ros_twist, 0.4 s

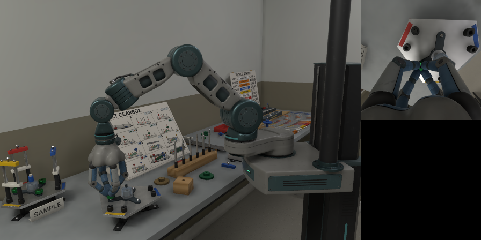R 639 190 92, 0 0 -100, -59 81 0, 10, tips 0 -15 156, 14 0 155, 0 14 155, -13 0 155. Base. Camera 401 1010 492, 1 -98 -22, -100 0 -4

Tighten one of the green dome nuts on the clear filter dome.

twist: {linear: {x: 0.001, y: 0.000, z: -0.003}, angular: {x: 0.00, y: 0.00, z: -2.00}}
gripper: {position: 0.000}
thumb: {thumb_x: 0.000, thumb_y: 0.004, thumb_z: 0.000}
index: {index_x: -0.009, index_y: 0.000, index_z: -0.003}
middle: {middle_x: 0.000, middle_y: -0.010, middle_z: -0.004}
ring: {ring_x: 0.009, ring_y: 0.000, ring_z: -0.004}
cmd_vel: {linear: {x: 0.000, y: 0.000}, angular: {z: 0.000}}
